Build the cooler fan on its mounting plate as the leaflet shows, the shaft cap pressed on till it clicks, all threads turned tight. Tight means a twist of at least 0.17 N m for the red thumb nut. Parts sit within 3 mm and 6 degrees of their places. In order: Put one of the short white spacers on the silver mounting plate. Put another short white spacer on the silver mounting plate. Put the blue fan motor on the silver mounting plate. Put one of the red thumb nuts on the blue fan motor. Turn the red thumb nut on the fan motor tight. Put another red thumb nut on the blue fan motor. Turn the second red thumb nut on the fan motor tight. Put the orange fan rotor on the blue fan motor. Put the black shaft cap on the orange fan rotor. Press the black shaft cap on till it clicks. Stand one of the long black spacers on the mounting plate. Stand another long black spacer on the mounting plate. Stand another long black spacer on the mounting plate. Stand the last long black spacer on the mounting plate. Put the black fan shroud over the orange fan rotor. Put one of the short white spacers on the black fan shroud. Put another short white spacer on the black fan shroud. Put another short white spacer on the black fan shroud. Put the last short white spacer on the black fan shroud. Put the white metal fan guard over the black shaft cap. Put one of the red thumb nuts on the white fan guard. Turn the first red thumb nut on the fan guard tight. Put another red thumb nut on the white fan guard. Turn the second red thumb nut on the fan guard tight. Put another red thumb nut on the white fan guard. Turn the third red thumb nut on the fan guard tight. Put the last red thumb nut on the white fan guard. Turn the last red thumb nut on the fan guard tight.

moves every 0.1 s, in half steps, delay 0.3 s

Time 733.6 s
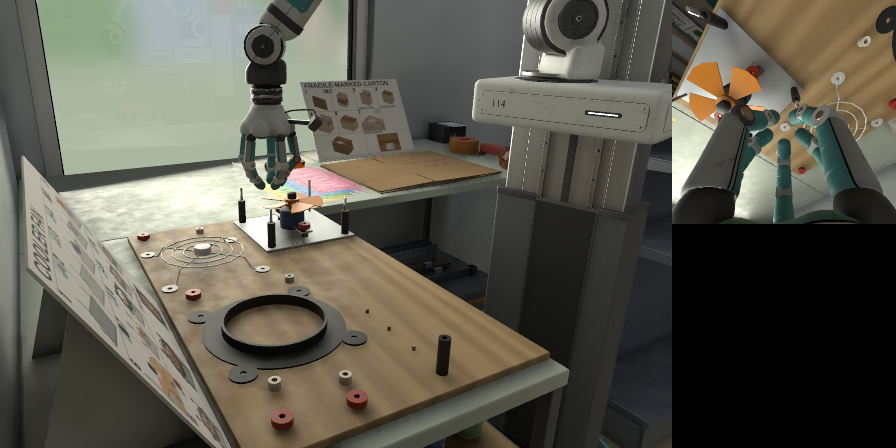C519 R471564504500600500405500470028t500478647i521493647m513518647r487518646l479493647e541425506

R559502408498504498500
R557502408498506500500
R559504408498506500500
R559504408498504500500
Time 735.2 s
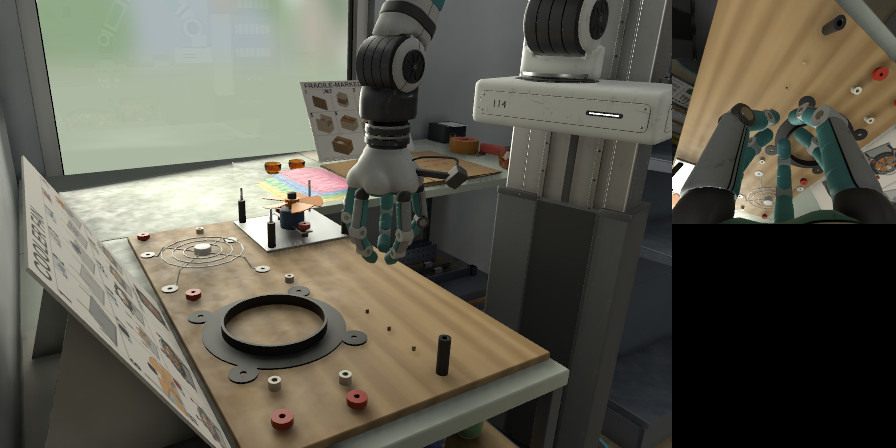C519 R521568424500600500401500486028t500478647i521493647m513518647r487518646l479493647e563422466

R546508428
R535512447498502498500
R518516475
R505516495498502500500
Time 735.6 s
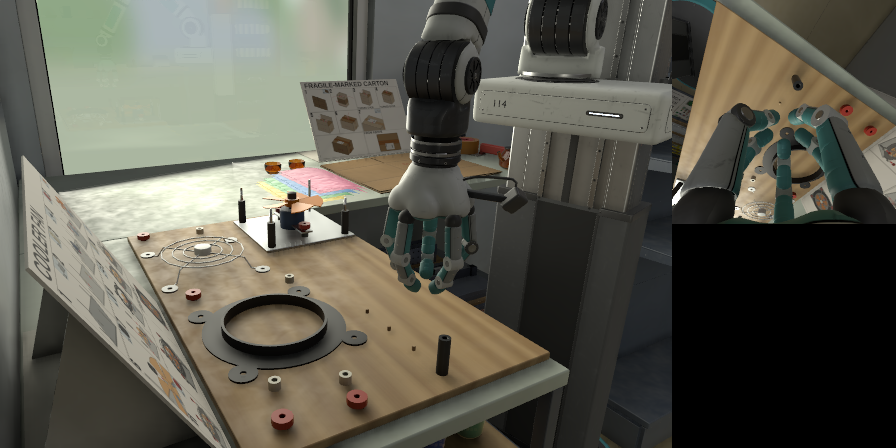C519 R533569405499600501401499490028t500478647i521493647m513518647r487518646l479493647e568427456

R500508502
R500502502
hold
hold
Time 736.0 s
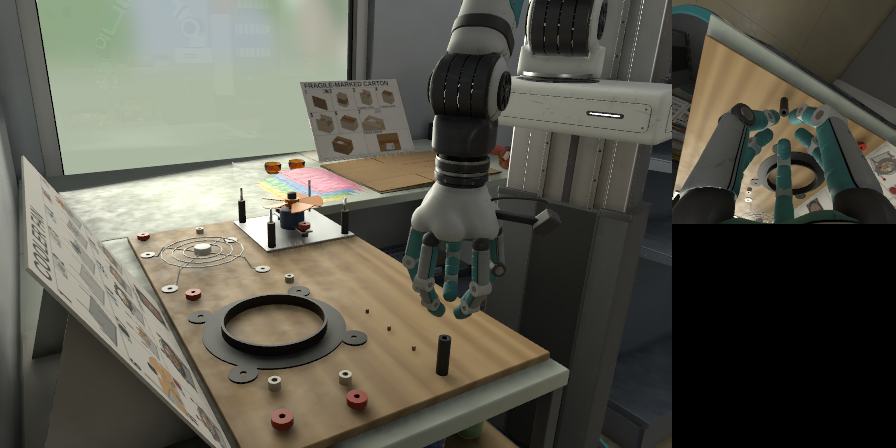C519 R536573400500600500400500491028t500478647i521493647m513518647r487518646l479493647e569429453

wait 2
R499498504
R499500506
R497500506
hold
R499498504
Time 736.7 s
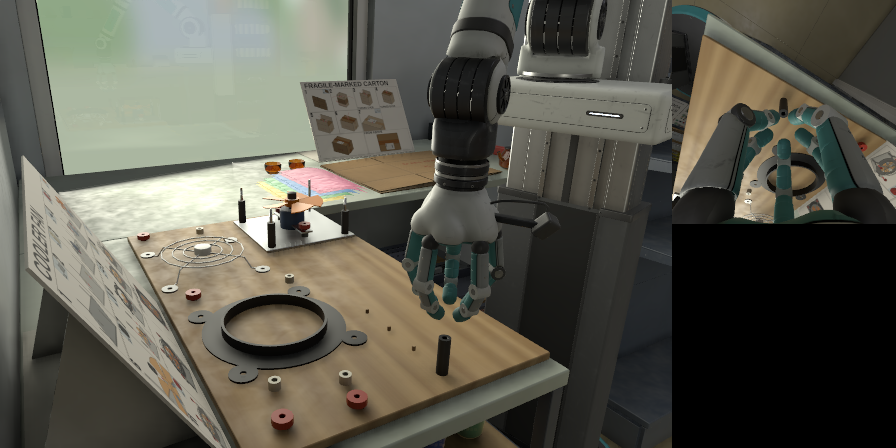C519 R536573400500600500400500491028t500478647i521493647m513518647r487518646l479493647e568429453

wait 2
R500506502
R500516502
R500532502
R500546502
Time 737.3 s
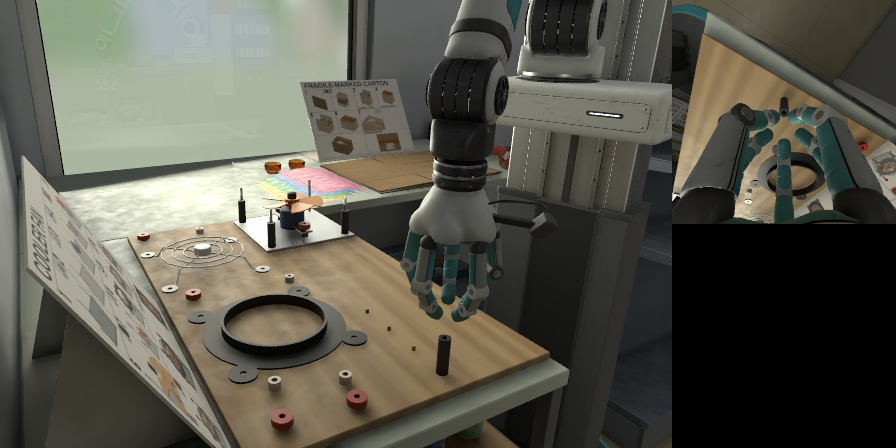C519 R536573400500600500400500491028t500478647i521493647m513518647r487518646l479493647e568430453

R499548504
R499536504
R499524504
R502518502
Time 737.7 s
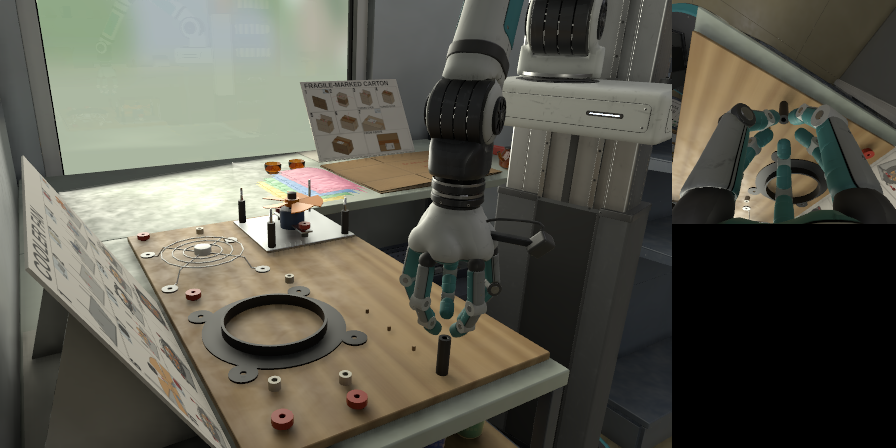C519 R536582400500600500400500491028t500478647i521493647m513518647r487518646l479493647e566435449

R500510502
hold
hold
Rt500502500i499500500m499499500r500499500l502501500
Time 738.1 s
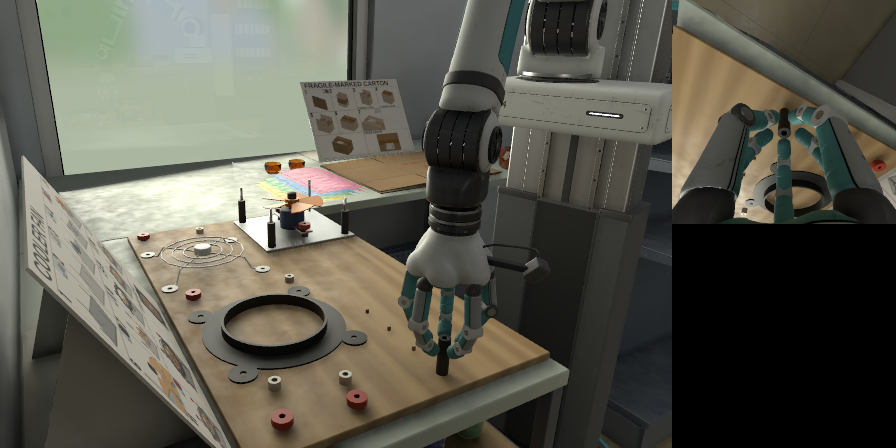C519 R536587400500600500400500491028t500478647i521493647m513518647r487518646l479493647e565438447

Rt500505500i495502500m497496500r502497500l505502500
Rt500505500r503496500l505502500
Rt500505500i495502500m496495500r503496500l506502500
Rt500505500i494502500m496495500r503496500l506502500
Rt500505500i494502500m496495500r503496500l506502500
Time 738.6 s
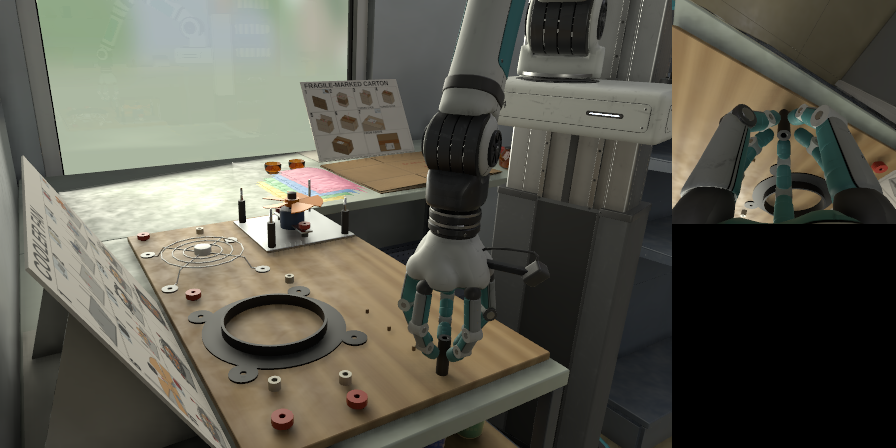C519 R536587400500600500400500491024t500481647i519494647m512516647r488517647l481494647e564438447

Rt500505500i494502499m497495499r503496500l505502499
Rt500500499i499500499m499499499r503496500l502500499
Rt500503498i495501497m496495497r502498498l506502497
Rt500507496i490503494m494491494r504494495l511503494
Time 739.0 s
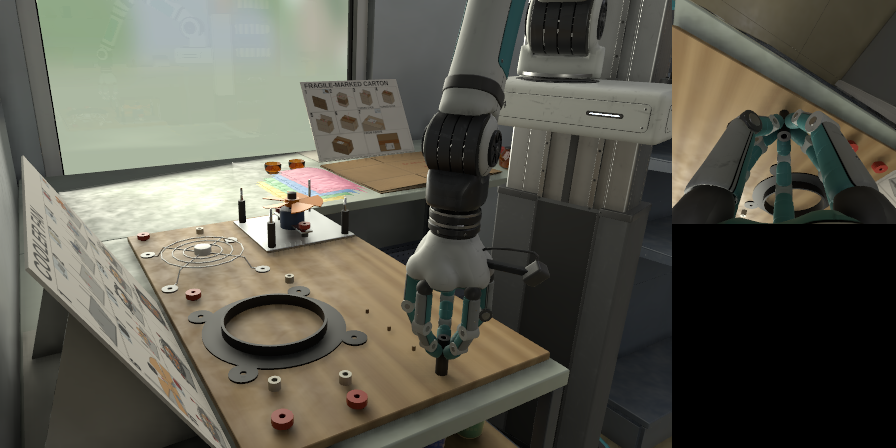C519 R536587400500600500400500491013t500486647i514496648m509512648r491512647l486496648e565438447

Rt500510495i485505492m491488492r506491493l515505492
Rt500510495m491488491r507491493l515504491
Ri486504492
Ri486503492
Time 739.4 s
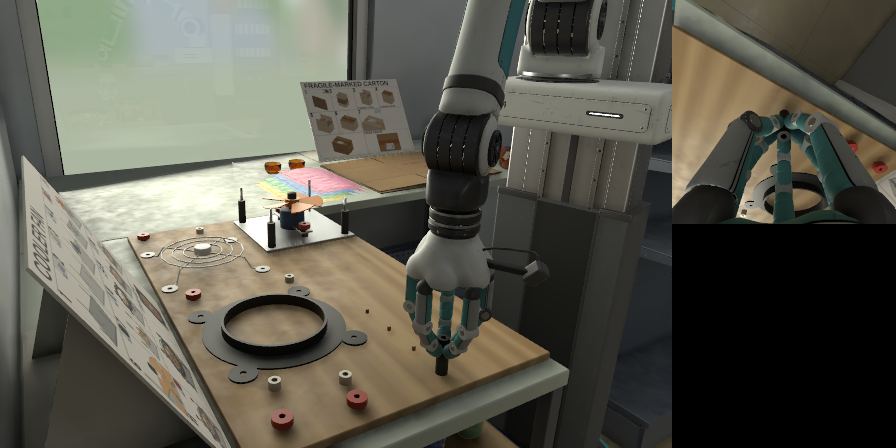C519 R536587400500600500400500491011t500487647i513496647m508511647r492511646l487496648e564439447

Rm492488492
hold
hold
R500486502
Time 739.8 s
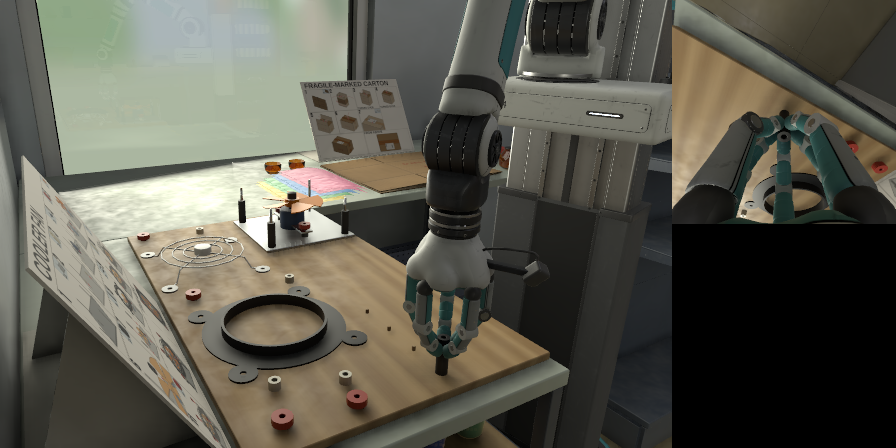C519 R536587400500600500400500491010t500487647i513497647m508511647r492511646l487496647e564439447

R499476506
R494474527
R486478552
R477480581
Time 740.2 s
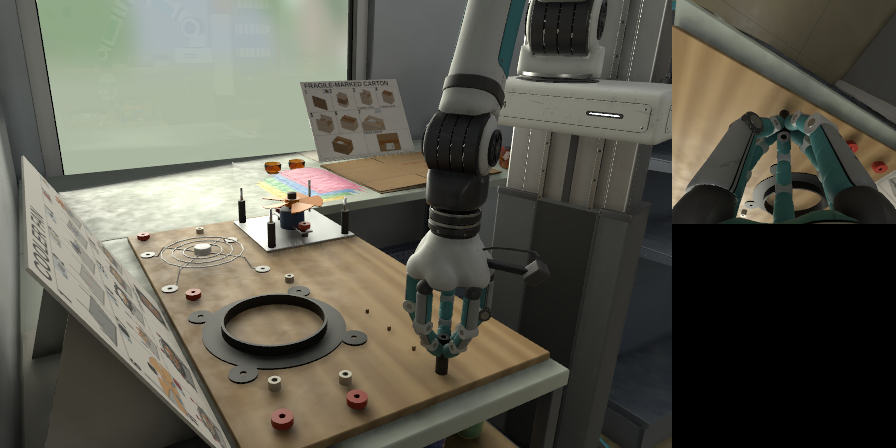C519 R536586400500600500400500491010t500487647i513496647m508511647r492510646l487496647e565437448

R470482599
R467484604
R469484606
R469482606
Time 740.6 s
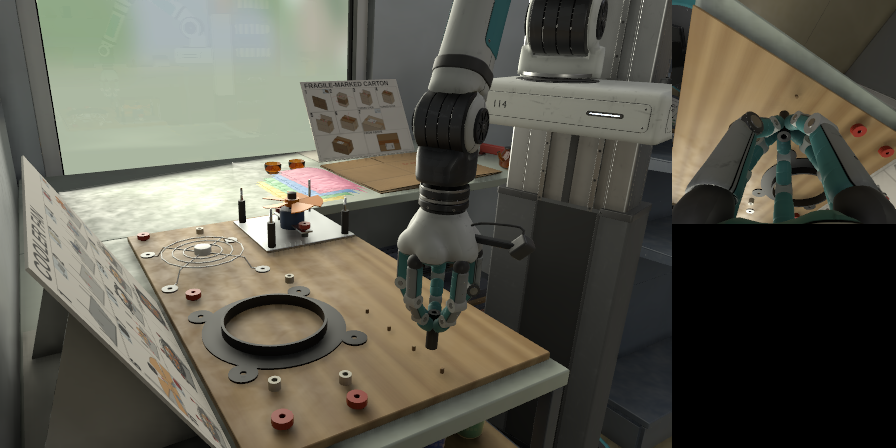C519 R532581413500600500400500491010t500487647i513496647m508511647r492510646l487496647e562430457

R469482606
R469484606
R469484604
R469484604
